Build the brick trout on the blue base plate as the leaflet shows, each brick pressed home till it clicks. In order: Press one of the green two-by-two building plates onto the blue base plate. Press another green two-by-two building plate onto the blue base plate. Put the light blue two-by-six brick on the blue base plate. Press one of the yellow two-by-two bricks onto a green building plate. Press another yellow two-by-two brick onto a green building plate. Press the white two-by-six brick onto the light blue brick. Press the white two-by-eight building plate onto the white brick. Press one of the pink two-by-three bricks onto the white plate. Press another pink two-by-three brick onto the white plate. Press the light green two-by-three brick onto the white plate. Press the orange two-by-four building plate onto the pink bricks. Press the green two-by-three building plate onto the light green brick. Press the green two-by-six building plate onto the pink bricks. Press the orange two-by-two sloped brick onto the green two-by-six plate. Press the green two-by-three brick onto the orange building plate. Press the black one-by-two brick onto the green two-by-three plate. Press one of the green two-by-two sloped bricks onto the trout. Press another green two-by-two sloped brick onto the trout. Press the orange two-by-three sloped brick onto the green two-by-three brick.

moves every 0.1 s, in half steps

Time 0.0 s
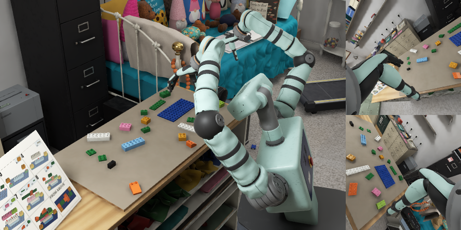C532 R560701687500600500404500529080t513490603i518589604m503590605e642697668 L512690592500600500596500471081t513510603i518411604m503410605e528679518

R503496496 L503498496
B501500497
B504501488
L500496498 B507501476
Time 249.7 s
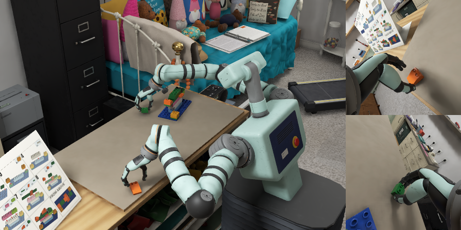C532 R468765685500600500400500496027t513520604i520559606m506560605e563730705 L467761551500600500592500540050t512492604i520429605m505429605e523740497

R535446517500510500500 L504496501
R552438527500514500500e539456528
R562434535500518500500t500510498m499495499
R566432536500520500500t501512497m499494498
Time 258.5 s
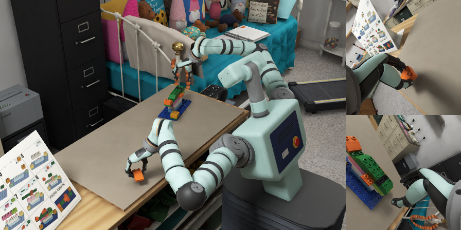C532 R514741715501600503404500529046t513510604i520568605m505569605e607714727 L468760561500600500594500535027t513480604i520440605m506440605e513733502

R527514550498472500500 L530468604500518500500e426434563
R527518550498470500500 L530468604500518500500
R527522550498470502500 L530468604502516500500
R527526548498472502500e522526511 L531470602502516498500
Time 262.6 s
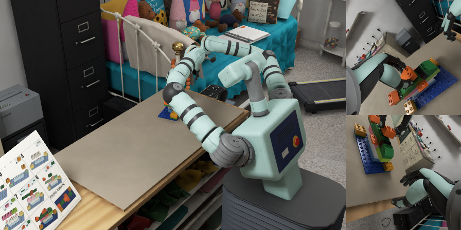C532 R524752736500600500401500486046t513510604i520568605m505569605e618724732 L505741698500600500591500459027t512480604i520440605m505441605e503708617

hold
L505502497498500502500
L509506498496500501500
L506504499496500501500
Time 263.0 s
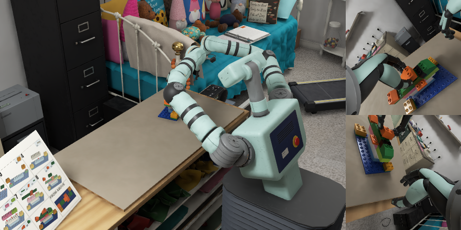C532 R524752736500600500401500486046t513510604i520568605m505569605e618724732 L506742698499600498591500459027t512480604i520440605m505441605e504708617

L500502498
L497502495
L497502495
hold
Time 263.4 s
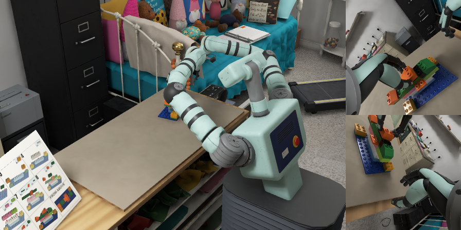C532 R524752736500600500401499486046t513510604i520568605m505569605e618724732 L506743698499600498591500459027t513480604i520441605m505441605e504709618

L501500496
hold
L501498496
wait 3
L501496496t500493499i500503500m500503499
Lt500501500i500501500m500501500
L501496496i500499500m500499500
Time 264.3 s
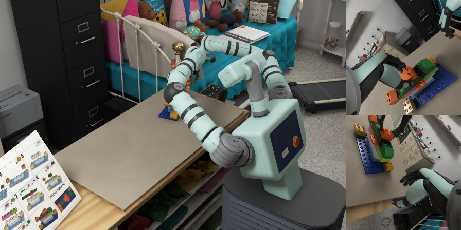C532 R524752736500600500401500486046t513510604i520568605m505569605e618724732 L506743698499600498591500459028t513481605i520440606m505440605e504709618

L501492496t500502500i500498500m500498500
L503480496t500502500i500497500m500498500
L503470495t500502500i500497500m500497500
L506472491t500508500i500492500m500492500
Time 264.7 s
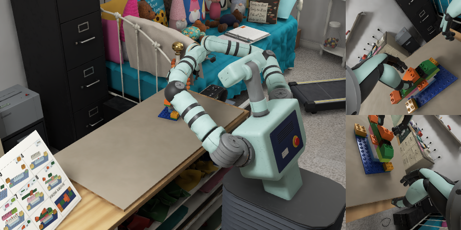C532 R524752736500600500401500486046t513510604i520568605m505569605e618724732 L506740698499600498591500459033t513483605i520437606m505438605e505707618

L513482484502500500500t500509500i500492500m500491500
L524492472502500498500t500507500
L532500463502500498500
L522506474
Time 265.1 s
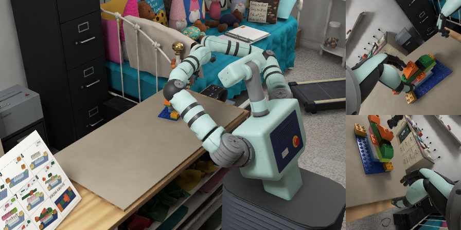C532 R524752736500600500401500486046t513510604i520568605m505569605e618724732 L511738692499600500591501459049t512492605i520430606m505429605e504703614

L508514489
L503520496
L500522498
L500526498500500498500
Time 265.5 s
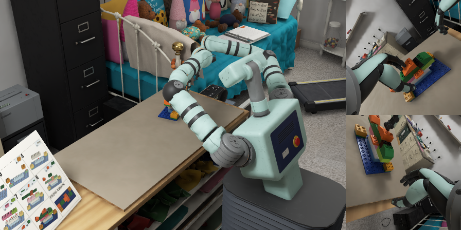C532 R524751736499600500401499486046t513510604i520568605m505569605e618724732 L512741692499600500591501459050t512492605i520429605m505429605e503704613

L498528498
L498526500
hold
Li500502501
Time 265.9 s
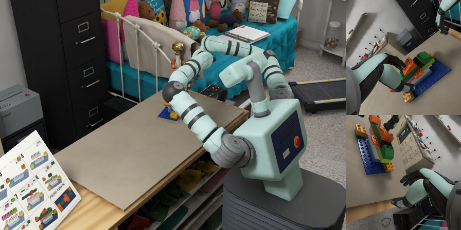C532 R524752736500600500401500486046t513510604i520568605m505569605e617725732 L512742691497600503592503460050t512492605i519429605m505429605e502705613

hold
hold
L502498502t500503500i502499501m500497500
L502474502t500505500i502495502m500495500
L502460500i503494501
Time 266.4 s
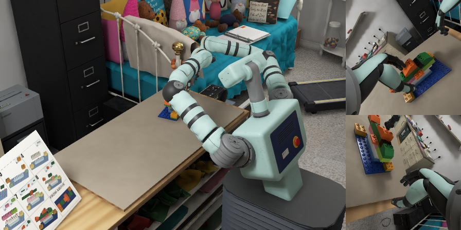C532 R524752737500600500401500486046t513510604i520568605m505569605e617725732 L511740692499600501592501460054t512494605i520427606m505427605e503704613

L504454489i501497500
L506460460i500500499
L505472434e478482459
L503482413e467482438
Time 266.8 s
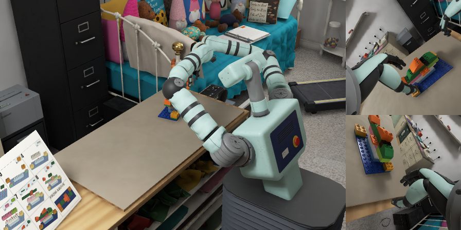C532 R524751736499600500401499486046t513510604i520568605m505569605e618724732 L512733687500600500591500459060t512497605i521425606m505425605e502698607

L502492398e468478426
L505498393e469480418
L507500393e475484420
L507504405e479492431
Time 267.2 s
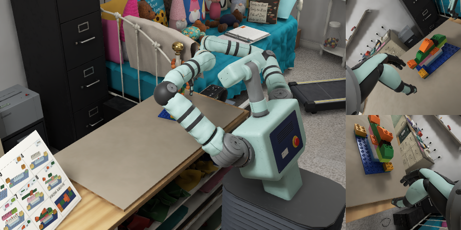C532 R524752736500600500401499486046t513510604i520568605m505569605e618725732 L513732665499600501591501459060t512497605i521425605m505424605e496693589

L503506423
L503506445
L501506464
L500502482
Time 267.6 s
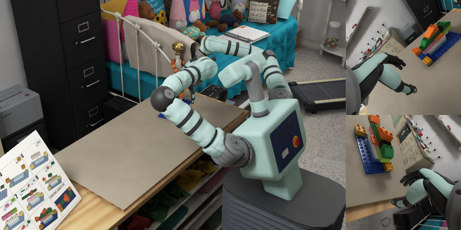C532 R524752736500600500401500486046t513510604i520568605m505569605e618724732 L514734650500600501591500459060t512497605i521425605m505424605e493692578

hold
hold
L503498496
hold
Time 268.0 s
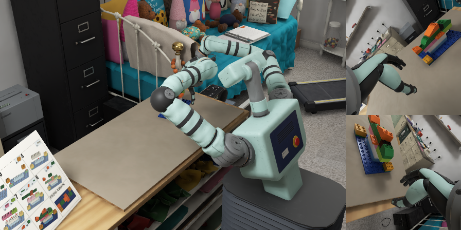C532 R524752736500600500401500486046t513510604i520568605m505569605e618724732 L514734649500600500591500459060t512497605i521425605m505424605e493692578

hold
hold
hold
hold
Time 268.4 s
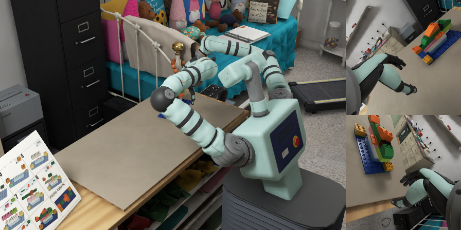C532 R524752736500600500401500486046t513510604i520568605m505569605e618724732 L514734649500600500591500459060t512497605i521425605m505424605e493692578

hold
hold
hold
hold
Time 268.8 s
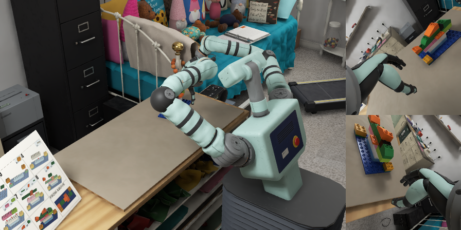C532 R524752736500600500401500486046t513510604i520568605m505569605e618724732 L514734649500600500591500459060t512497605i521425605m505424605e493692578

done
